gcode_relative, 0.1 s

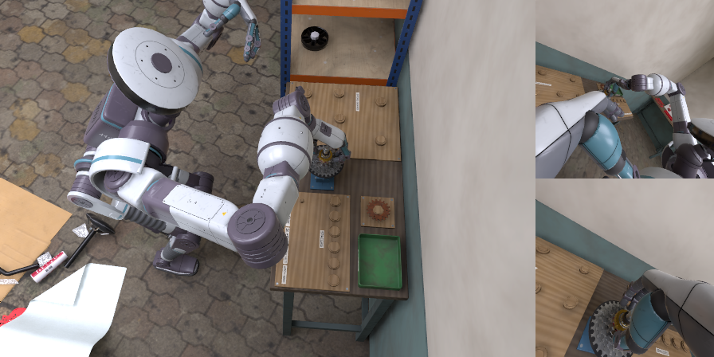R 641 33 950, 0 -1 -100, 99 -13 0, 51, tips 22 22 153, 34 93 155, 9 93 155. L 297 269 1151, -40 -86 -31, -92 35 20, 119, tips 21 14 152, 30 -130 154, 6 -130 154. Base. Camera 604 -826 2341, -9 47 -88, 99 14 -2

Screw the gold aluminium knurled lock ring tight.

T1 G91 G1 X0.5 Y-0.2 Z0.0 A0.2 B0.4 C10.5 S49.7
